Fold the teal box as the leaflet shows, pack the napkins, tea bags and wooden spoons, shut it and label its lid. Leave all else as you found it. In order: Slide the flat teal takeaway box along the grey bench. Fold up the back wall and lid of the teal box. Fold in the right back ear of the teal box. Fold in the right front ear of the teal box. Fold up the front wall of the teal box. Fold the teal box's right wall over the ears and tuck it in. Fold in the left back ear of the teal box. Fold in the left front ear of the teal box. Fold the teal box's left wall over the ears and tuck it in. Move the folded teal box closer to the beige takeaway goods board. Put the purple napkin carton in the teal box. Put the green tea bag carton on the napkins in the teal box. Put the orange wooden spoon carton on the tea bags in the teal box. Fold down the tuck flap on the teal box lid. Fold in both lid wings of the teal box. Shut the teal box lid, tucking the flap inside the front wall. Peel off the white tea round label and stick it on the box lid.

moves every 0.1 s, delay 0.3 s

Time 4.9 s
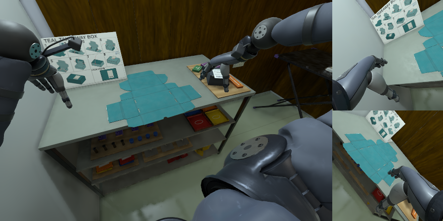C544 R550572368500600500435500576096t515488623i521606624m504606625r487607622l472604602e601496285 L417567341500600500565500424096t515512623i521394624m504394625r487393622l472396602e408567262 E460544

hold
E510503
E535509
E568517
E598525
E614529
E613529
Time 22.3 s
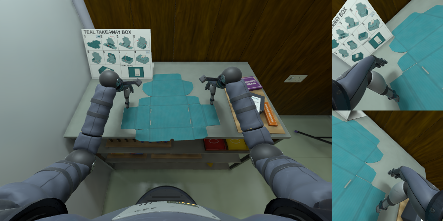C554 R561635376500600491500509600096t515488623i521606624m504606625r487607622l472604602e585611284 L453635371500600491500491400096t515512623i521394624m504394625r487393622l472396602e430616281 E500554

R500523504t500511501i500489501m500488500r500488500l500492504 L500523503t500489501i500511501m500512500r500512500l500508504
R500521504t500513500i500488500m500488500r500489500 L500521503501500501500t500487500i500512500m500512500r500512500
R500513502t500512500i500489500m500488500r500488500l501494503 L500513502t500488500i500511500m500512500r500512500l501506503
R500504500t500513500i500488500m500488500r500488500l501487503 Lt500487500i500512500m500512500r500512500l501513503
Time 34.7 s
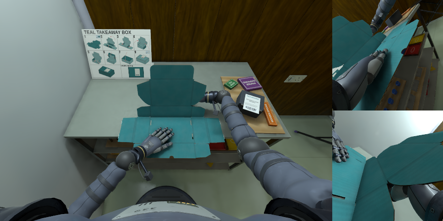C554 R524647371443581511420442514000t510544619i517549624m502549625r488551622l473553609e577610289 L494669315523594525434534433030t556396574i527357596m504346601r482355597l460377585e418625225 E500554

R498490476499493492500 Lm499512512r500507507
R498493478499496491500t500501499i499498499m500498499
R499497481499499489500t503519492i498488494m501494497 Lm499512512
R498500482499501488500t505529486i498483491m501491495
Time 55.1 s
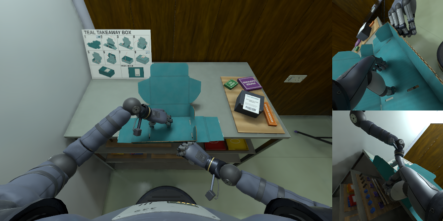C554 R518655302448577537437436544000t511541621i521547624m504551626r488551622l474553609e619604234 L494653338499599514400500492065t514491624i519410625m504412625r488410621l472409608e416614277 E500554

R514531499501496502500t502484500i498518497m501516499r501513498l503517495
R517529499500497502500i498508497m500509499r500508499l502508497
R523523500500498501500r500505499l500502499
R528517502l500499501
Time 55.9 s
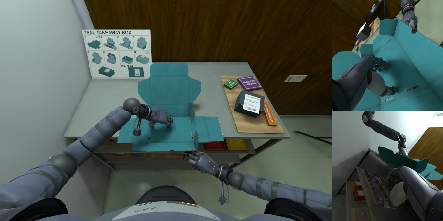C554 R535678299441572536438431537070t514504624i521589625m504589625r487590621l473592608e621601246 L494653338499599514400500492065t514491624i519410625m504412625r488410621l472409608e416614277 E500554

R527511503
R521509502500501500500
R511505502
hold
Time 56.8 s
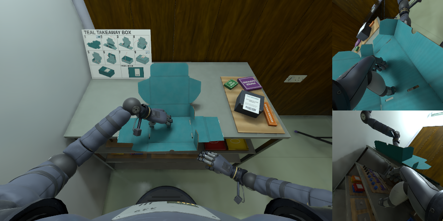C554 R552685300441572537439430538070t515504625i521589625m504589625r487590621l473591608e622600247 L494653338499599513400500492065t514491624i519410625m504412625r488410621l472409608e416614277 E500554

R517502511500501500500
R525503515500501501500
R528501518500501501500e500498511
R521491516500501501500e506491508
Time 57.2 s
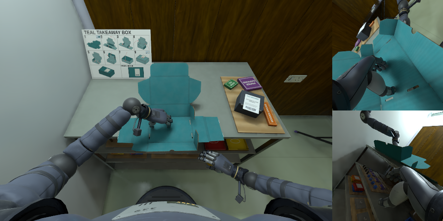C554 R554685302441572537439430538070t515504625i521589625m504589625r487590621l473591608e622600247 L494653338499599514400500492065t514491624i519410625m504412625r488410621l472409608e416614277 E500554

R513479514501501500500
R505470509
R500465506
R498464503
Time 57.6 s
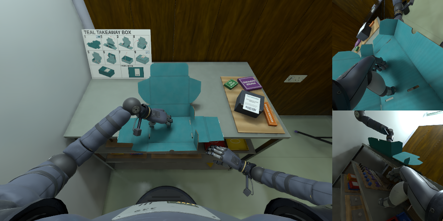C554 R564682308440570538441429538070t515504625i521589625m504589625r487590621l473591608e623598250 L494653338499599513400500492065t514491624i519410625m504412625r488410621l472409608e416614277 E500554

R498463502
R496463502500499500500
R494464504499497501500
R492465508499494501500
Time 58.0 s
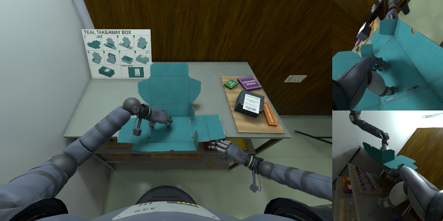C554 R565665310441571539440429538070t515504625i521589625m504589625r488589622l473591608e632584248 L494653338499599514400500492065t514491624i519410625m504412625r488410621l472409608e416614277 E500554

R491466511500491500500
R489467515500487499500r500502500
R488468518499484499500m499502500
R487472521499483498500m499503500
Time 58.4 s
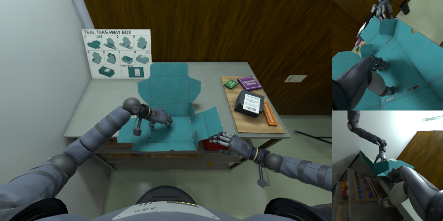C554 R562651312438571535438429534069t515504625i521589625m504587625r488589621l473591608e636576248 L494653338499599514400500492065t514491624i519410625m504412625r488410621l472409608e416614277 E500554

R485476524499482498500r500501500
R481480526499482498500m499505500r500499500
R480484525499483498500
R483489521499486499500m498505500
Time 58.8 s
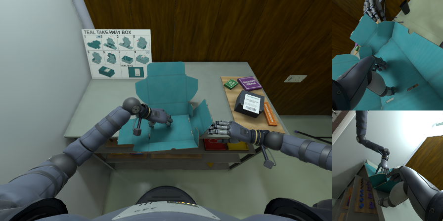C554 R557638318434572519430431519068t515504625i521589625m505587625r488591622l473591608e636571253 L494653339499599514400500492066t514492624i518410625m504412625r488410621l472409608e416614277 E500554

R488494515499490499500
R498501508m498505500
R509508503500500501500
R520516500500503501500
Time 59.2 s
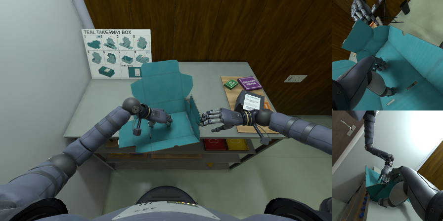C554 R550631326433574503426433502069t515504625i521589625m505588625r488590622l473591608e632575266 L494653339499599514400500492067t513493624i518410625m504412625r488410621l472409608e416614277 E500554

R527520499499504500500
R532516498499504500500m500500501e504497493
R534510499500505499500m501497500
R535507500500506497500
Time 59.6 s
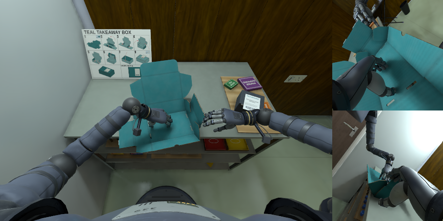C554 R555635326432574503426432502071t515504625i521589625m503593625r488590622l473591608e631576267 L494653338499599514400500492067t513493624i519411625m504412625r488410621l472409608e416614277 E500554

R533505500499505497500 L497509497
R527503500499504498500 L497500497
R518502501499503498500t500502500i500495500m500496500r500496500l500495501 L497489497t503496500i502505501m500504500r500510500l500506501
R510501506497502498500t500503500m500495500r500495500l500494501 L498472498499498499500t502481498i501513500m500508499l500509501
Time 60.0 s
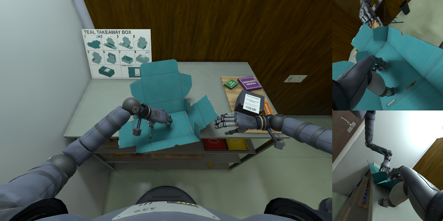C554 R572640326435575508425434509070t515504625i521589625m504590625r488589622l473591608e633573262 L494653338499599514400500492067t513493624i518410625m504412625r488410621l472409608e415614277 E500554

R505499511495501498500t500503500i500495500m500495500r500495500l500495500 L499462497498494497500t502466495i500519499m500511499
R503497520491501497500t500503500i500495500m500495500r500495500l500496500 L498470493496490494500t499500500i501501500m500502500l500502500
R504496527488501496500t500503500i500495500m500495500r500495500l500496500 L497481490494486492500t499503501i501503500m500507500r500509500l500508500
R504496532486501495500t500503500i500495500m500495500r500495500l500495500 L497487490494484492500t499504502i501504501m500511501r500512500l500511500e496508481
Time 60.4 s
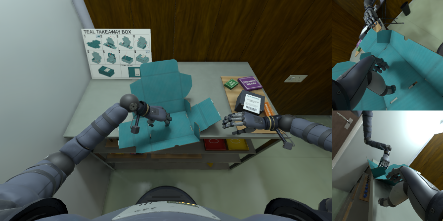C554 R578640327437577508424436514064t515506625i521585625m504586625r488586622l473586610e634572261 L493645337500599512401501490049t515482624i520420625m504417625r488419622l472416609e414613278 E500554

R504496532485501495500t500503500i500495500m500495500r500495500 L497488490494484492500t500499500i500505500r500506500l500510500
R505496532485501496500t500504500i500495500m500495500r500495500l499496500 L497488489494484491500t500497500i500505500m500505500r500504500l500504500
R505496529486501496500t500504500i500495500m500495500r500495500l499496500 L497488489494484491500t501492499i500506499m500502499l500502500
R503498520491501497500t500504500i500495500m500495500r500495500l500495500 L497491490495487493500t502477494i499513497m500505498
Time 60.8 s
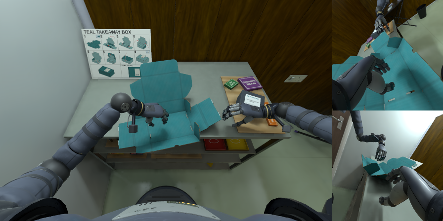C554 R580639339442581494421445526055t515509625i521579625m504580625r488580622l473580609e630574270 L492636332509599505406510469035t515478624i521427626m504428625r488429622l472426609e412614273 E500554

R501499509t500505500i500495500m500495500r500495500l500495500 Lt500497500i500503500m500502500
R500500501500500499500t500505500i500495500m500495500r500495500l500495500 L500499498t501491498i500506499m500504500
Rt500505500i500495500m500495500r500495500l500495500 L501500500500500500500t499512503i500494501m500498501
Rt500505500i500495500m500495500r500495500l500495500
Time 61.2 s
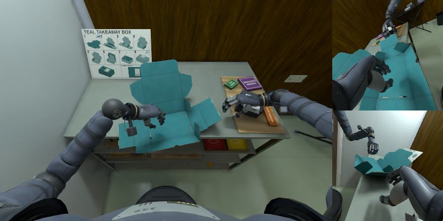C554 R582637349445581481419454536044t515514625i521572625m504573625r488573622l473575609e622575283 L492632328520598500416518449013t516463621i521437624m504434624r488431622l472429609e410617264 E500554

Rt500506500i500495500m500495500r500495500l500495500 Li500495501
Rt500506500i500495500m500495500r500495500l500495500
Rt500506500i500495500m500495500r500495500l500495500 Lm500499500
R501500501499500500500t500506500i500495500m500495500r500495500l500495500 L499497496499495497500
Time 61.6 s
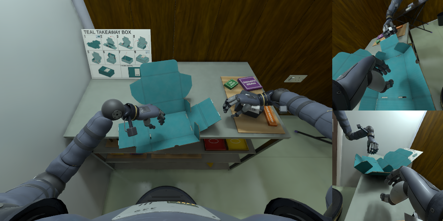C554 R582637349445582481419454536031t515520625i521566625m504567625r488567622l472569609e621575284 L492632328520598500416518448025t515472624i521432625m504433625r488431622l472429609e410618264 E500554

R501499503498500499500t500506500i500495500m500495500r500495500l500495500 L498494491498490494500
R500499504498500499500t500506500i500495500m500495500r500495500l500495500 L497494487498488492500
R500499503498500500500t500506500i500495500m500495500r500495500l500495500 L497494487498487492500
R500499502t500506500i500495500m500495500r500495500l500495500 L497498484500486491500
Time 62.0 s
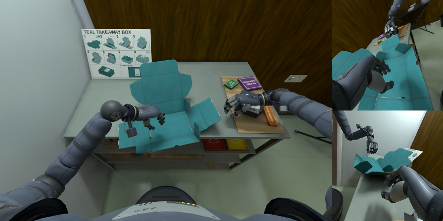C554 R582637349446581480419455536018t515528625i521560625m504561625r488560622l472562609e621575284 L491631327524597500419520444028t515474624i521432625m504432625r488431622l472429609e409618262 E500554

Rt500506500i500494500m500495500r500495500l500495500 L498503481504485490500
Rt500506500m500495500r500496500 L499506478506485490500
Rt500506500 L499506477507485490500
Rt500504499i500497499m500499500 L499506478507485490500
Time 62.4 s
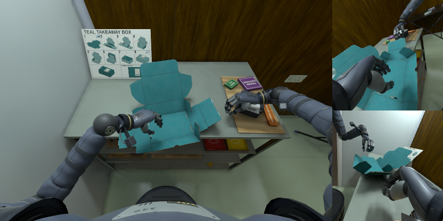C554 R582637350446581478418456537004t515535625i521554626m504555625r488554622l472556609e620576286 L491629320536593506436529429028t515474624i521432625m504432625r488431622l472429609e409621249 E500554

Rt501514495i500493497m500496498 L499507479506486491500
Rt502520492i499489496m500495498 L499508479506486491500
Rt501515494i499492496m500496498 L499507479507485490500
Rt501504499i499496499m500499500 L499507478507485490500
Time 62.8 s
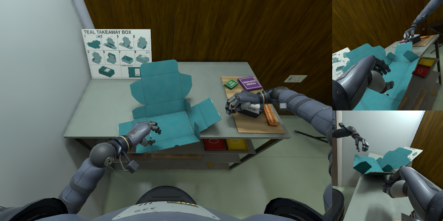C554 R582637350446581478418456537000t515540625i521551626m504551625r488551622l472553609e620576286 L491631312546585524459545421028t515474624i521432625m504432625r488431622l472429609e413622221 E500554

Rt501500499i500498499m500501500 L500507478506486491500
Rt501501499 L500506483505488492500
L500504488504491494500
Rt501504499m500499500 L500502494
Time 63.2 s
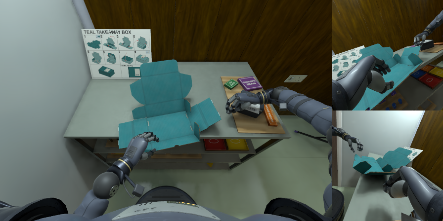C554 R582637350446581478418456537000t514542624i521550625m504549625r488551622l472553609e620576286 L490634303551575543485557419028t515474624i521432625m504432625r488431622l472429609e424616195 E500554

Rm500499500 L500501498
hold
Ri501501500
hold
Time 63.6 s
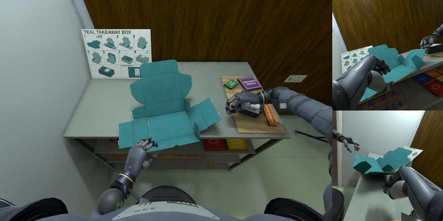C554 R582637350446581478418456537000t514539624i521548625m504549625r488551622l472553609e619576286 L490635299550569552497561421028t515474624i521432625m504432625r488431622l472429609e431609183 E500554

hold
R500500499
Ri500502500
R500500499
Rt501504498
hold
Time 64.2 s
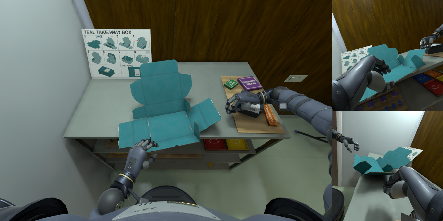C554 R582637350446581478418456537000t514540624i522548625m504549625r488551622l472553609e620576286 L490635299551569552497561421028t515474624i521432625m504432625r488431622l472429609e431609183 E500554

hold
L503503500503497500500
L506507501506494500500
L510511501509492501500
L514514501512490501500
L515515501513489501500
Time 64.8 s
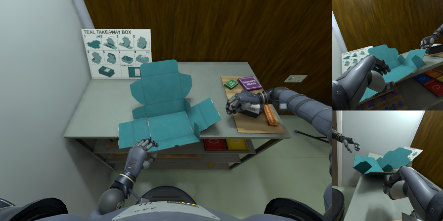C554 R582637350446581478418456537000t514539624i521549625m504549625r488551622l472553609e620575286 L491635299550568554498563422028t515474624i521432625m504432625r488431622l472429609e433609183 E500554

L513515503512489502500
Rt500504499 L508516510508493501500e516511513
L502516516504497500500e501517520
L497515518e497515519
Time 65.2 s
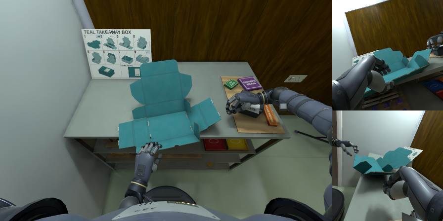C554 R582637350446581478418456537000t514539624i521549625m504549625r488551622l472553609e620575286 L496641300540558571508575434028t515474624i521432625m504432625r488431622l472429609e446609181 E500554

L496512516e498511515
L497507509
R501500499
hold
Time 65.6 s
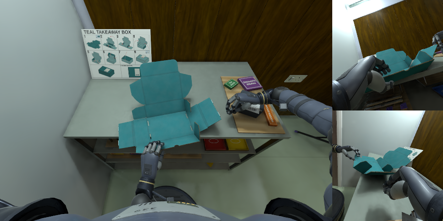C554 R582637350446581478418456537000t514539624i521549625m504549625r488551622l472553609e620575286 L497647306534552578512580441028t515474624i521432625m504432625r488431622l472429609e450615188 E500554

Lt500496500i500504500m500504500r500504500l500505500
Lt500495500m500505500r500505500
Lt500495500i500504500m500505500r500505500l500506500
Lt500496500i500505500m500505500r500505500l500506500
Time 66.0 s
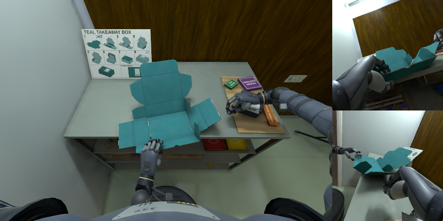C554 R582637350446581478418456537000t514540624i521549625m504549625r488551622l472553609e620575286 L496649309534553578511580441028t515474624i521432625m504432625r488431622l472429609e449616191 E500554

Lt500496500m500505500r500505500l500506500
Lt500496500i500505500m500505500r500505500l501506500
Lt500496500i500505500m500505500r500505500l501506500
Lt500496500i500505500m500505500r500505500l500506500
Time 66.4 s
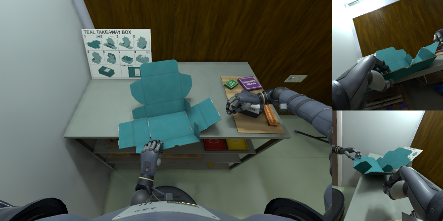C554 R582637350446581478418456537000t514540624i521549625m504549625r488551622l472553609e620575286 L496649309534553578511580441017t515469624i521437625m504437625r488437622l472437610e450616190 E500554

Lt500496500i500505500m500505500r500505500l500505500
Lt500495500i500505500m500505500r500505500
Lt500495500i500505500m500504500r500504500
Lt500493498i500504499m500502499r500506500l500503500
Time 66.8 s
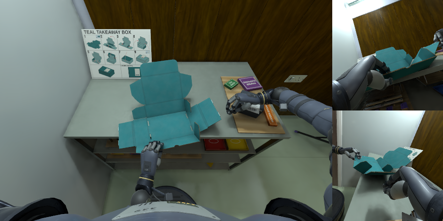C554 R582637350446581478418456537000t514540624i521549625m504549625r488551622l472553609e620575286 L496649309534553578512580441006t515464624i521443625m504444625r488443622l472444610e450616190 E500554

Lt502477490i499511495m500505496r500503498
Lt505464480i498518490m501509494r501506497
Lt506461476i498519489m501510494r501507497l501502499
Rt501504499 Lt506461477i498521489m501511494r501506497l502504498
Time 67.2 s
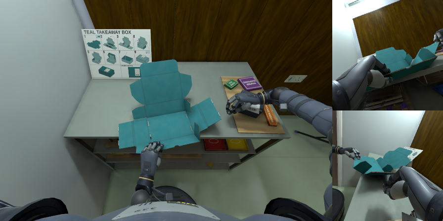C554 R582637350446581478418456537000t514540624i521549625m504549625r488551622l472553609e620575286 L496649309534553578512580441000t515462625i521447626m504447626r487448623l472448610e450616191 E500554

Lt505462478r501506497
Lr501507497l501503499
L500500500500499500500r501506497l501502499
hold
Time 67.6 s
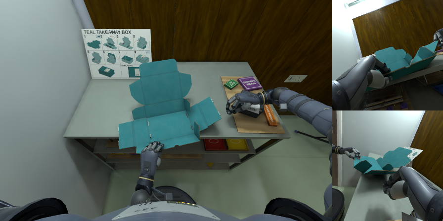C554 R582637350446581478418456537000t514540624i521549625m504549625r488551622l472553609e620575286 L496649309534553578511580441000t516459624i522448625m505448625r487448622l472449609e449616190 E500554

hold
L500501499500500499500
L499500500
L499500501497501499500
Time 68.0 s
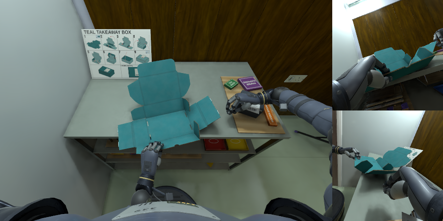C554 R582637350446581478418456537000t514540624i521549625m504549625r488551622l472553609e620575286 L496649309533553578511580441000t516460624i520448625m506448625r487449621l473450609e450616190 E500554

L498499501493502499500
L496498502490503498500
L495497504487504498500
L495497504486505498500
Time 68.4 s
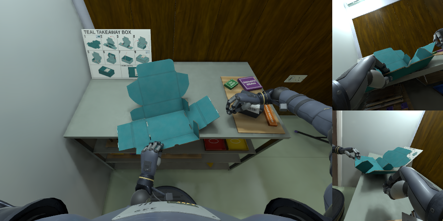C554 R582637350446581478418456537000t514540624i521549625m504549625r488551622l472553609e620575286 L496649309534554577511579440000t516460624i520448625m506448624r487449621l473450609e450616190 E500554

L496497503486505497500m499511495r501505498l500501500
L496498504486505498500
L496498504486505498500e500505506
L495498504485505498500
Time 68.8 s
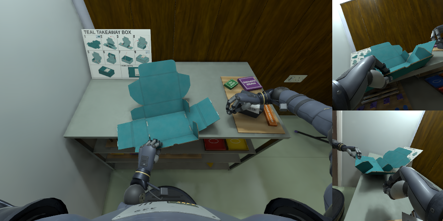C554 R582637350446581478418456537000t514540624i521549625m504549625r488551622l472553609e620575286 L495648310540566564508567426000t516460624i520448625m506448624r487449621l473451609e449615189 E500554

R498499501 L495499504485505498500
R494494502502498500500 L496500504487505498500e491509515
R488487502504495502500 L496503503490504498500e482509516
R480479503507491503500 L497510502498503499500
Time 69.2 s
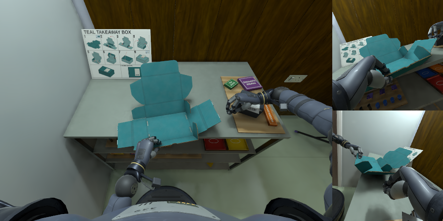C554 R582637350446581478418456537000t514540624i521549625m504549625r488551622l472553609e620575286 L493647310546576546503550414000t516460624i520448625m506448625r487449621l473451609e450617191 E500554

R475475505509489504500 L498516500506501500500
R478479504507490504500 L499517499509500500500
R485485503505493503500 L500514500508500500500
R492493503 L500510501
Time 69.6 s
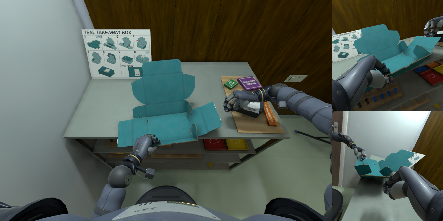C554 R577632351445581479417451528000t514540624i521549625m504549625r488551622l472553609e620574287 L492647311550580534498540408000t516460624i520448625m506448625r488449621l473451609e443620197 E500554

R498498502
hold
R501500501500500500500
L500505502499500500500
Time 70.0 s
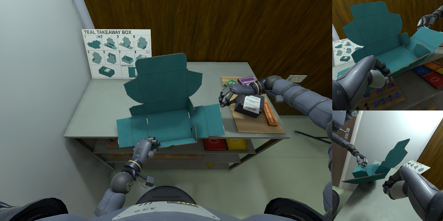C554 R570624352444581480417446515000t514540624i521549625m504549625r488551622l472553609e619572289 L492651311550575543498551414000t516460624i520448625m506448625r487449621l473451609e438619196 E500554

hold
hold
R500501502
hold
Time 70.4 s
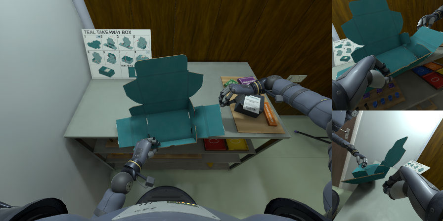C554 R571624352444581480417446515000t514540624i521549625m504549625r488551622l472553609e618572289 L492651311550575543499551414000t516460624i520448625m506448625r487449621l473451609e437619196 E500554

hold
R499501501
hold
L501504502499501501500
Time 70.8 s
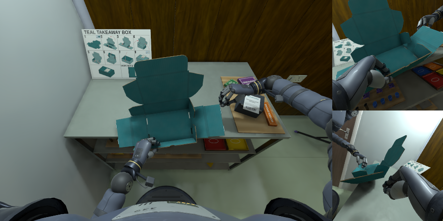C554 R571624353444581480417446515000t514540624i521549625m504549625r488551622l472553609e618573290 L492651311550575543499551414000t516460624i520448625m506448625r487449621l473451609e437619196 E500554

L500505502498503502500
L500506501497505504500
L500508501497506505500
L500508501497507505500
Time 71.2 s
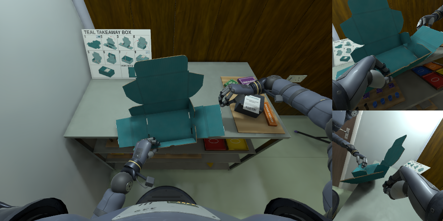C554 R570625353444581480417446515000t514540624i521549625m504549625r488551622l472553609e618573290 L492652311550575543498551414000t516460624i520448625m506448625r487449621l473451609e437619197 E500554

L500507502497506504500
L500506502497504503500
hold
hold
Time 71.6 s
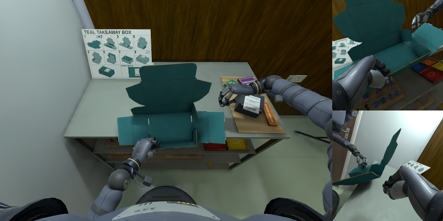C554 R570625353444581480417446515000t514540624i521549625m504549625r488551622l472553609e618573290 L492653310549579537488548413000t516460624i520448625m506448625r488450621l473451609e431620200 E500554

Lt504461477
Ri500501500
R495500501
R486500500501500500500
R476499499502500500500
